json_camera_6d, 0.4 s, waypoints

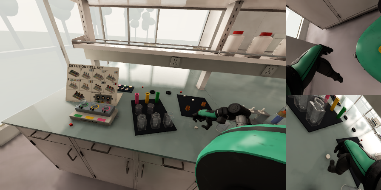R 352 187 598, -5 84 54, -53 -49 69, 17, tips 17 25 106, 17 69 108, 6 43 74, -10 40 66, -21 39 60. L -359 862 340, -12 92 36, 47 37 -80, 96, tips 15 12 123, 21 -106 124, 4 -106 125, -13 -107 122, -28 -104 102. Base. Head -32 28. Camera 1345, 5 -84 -54
{"right": {"position": [0.352, 0.187, 0.598], "rotation": [-0.845, 0.251, -0.473, -0.532, -0.485, 0.694], "gripper": 0.017, "thumb": [0.017, 0.025, 0.106], "index": [0.017, 0.069, 0.108], "middle": [0.006, 0.043, 0.074], "ring": [-0.010, 0.040, 0.066], "little": [-0.021, 0.039, 0.060]}, "left": {"position": [-0.359, 0.862, 0.340], "rotation": [0.874, -0.077, 0.480, 0.472, 0.373, -0.799], "gripper": 0.096, "thumb": [0.015, 0.012, 0.123], "index": [0.021, -0.106, 0.124], "middle": [0.004, -0.106, 0.125], "ring": [-0.013, -0.107, 0.122], "little": [-0.028, -0.104, 0.102]}, "base": [0.000, 0.000, 0.000], "head": [-0.558, 0.490]}

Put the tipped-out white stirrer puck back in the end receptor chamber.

{"right": {"position": [0.343, 0.207, 0.612], "rotation": [-0.845, 0.252, -0.473, -0.533, -0.485, 0.693], "gripper": 0.017, "thumb": [0.017, 0.025, 0.106], "index": [0.017, 0.070, 0.108], "middle": [0.007, 0.044, 0.074], "ring": [-0.010, 0.040, 0.066], "little": [-0.021, 0.039, 0.060]}, "left": {"position": [-0.359, 0.862, 0.340], "rotation": [0.874, -0.077, 0.480, 0.472, 0.373, -0.799], "gripper": 0.096, "thumb": [0.015, 0.012, 0.123], "index": [0.021, -0.106, 0.124], "middle": [0.004, -0.106, 0.125], "ring": [-0.013, -0.107, 0.122], "little": [-0.028, -0.104, 0.102]}, "base": [0.000, 0.000, 0.000], "head": [-0.558, 0.490]}
